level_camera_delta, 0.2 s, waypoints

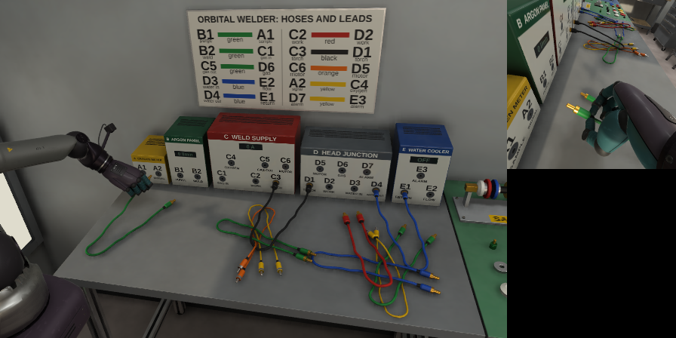R -377 705 1053, 19 91 38, 89 0 -46, 0, tips 18 35 106, 19 55 108, 7 44 67, -10 41 60, -21 40 54. Base. Camera 761, -3 53 85, 100 5 0

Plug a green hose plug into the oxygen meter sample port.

R460511529502476499500t500503499i500497499m500500500r500499499l500500500 B500500500
